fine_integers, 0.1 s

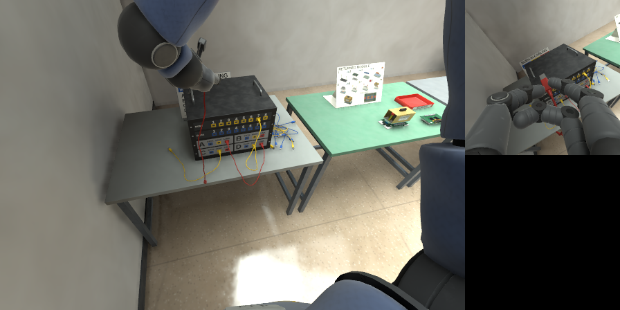R 766 -68 1446, 85 -18 -49, -39 -84 -37, 0, tips 0 -6 169, 15 19 176, -15 -25 119. Base. Head -14 46. Camera 135 -23 1741, 67 -16 -72, -24 -97 0
76586,-6774,144585,-24763,8357,-15162,0,0,-640,16892,1517,1913,17614,-1517,-2513,11889,0,0,0,-2395,8063

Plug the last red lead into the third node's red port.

76568,-6769,144586,-24797,8365,-15135,0,0,797,15995,1517,-116,16841,-1517,-2521,11875,-4,-1,0,-2379,8057
